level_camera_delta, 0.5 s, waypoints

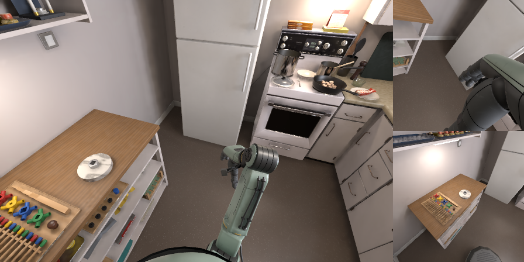R 135 608 415, 0 100 0, -19 0 98, 115, tips 19 -13 148, 27 125 149, 5 126 150, -16 126 145. Base. Head -11 43. Camera 849, 0 68 73, 100 0 0

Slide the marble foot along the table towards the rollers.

R498501503500500500500t500500500 B545503573
